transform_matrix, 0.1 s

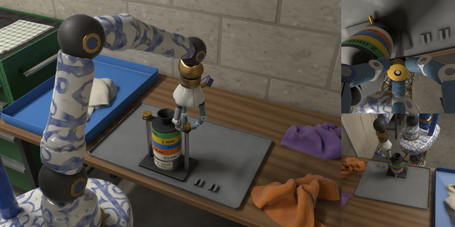R 471 37 198, -3 7 -100, -37 -93 -5, 22, tips 0 -19 146, 17 9 146, -16 10 146. Base. Camera -129 -690 912, 49 65 -58, 79 -61 -3
matrix: 0.928 -0.372 -0.029 0.471 -0.369 -0.927 0.066 0.037 -0.052 -0.050 -0.997 0.198; gripper: 0.022; thumb: 0.000 -0.019 0.146; index: 0.017 0.009 0.146; middle: -0.016 0.010 0.146
base: 0.000 0.000 0.000

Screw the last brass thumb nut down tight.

matrix: 0.624 -0.781 -0.027 0.471 -0.779 -0.624 0.058 0.037 -0.062 -0.015 -0.998 0.199; gripper: 0.008; thumb: 0.000 -0.011 0.143; index: 0.007 0.005 0.142; middle: -0.007 0.004 0.141
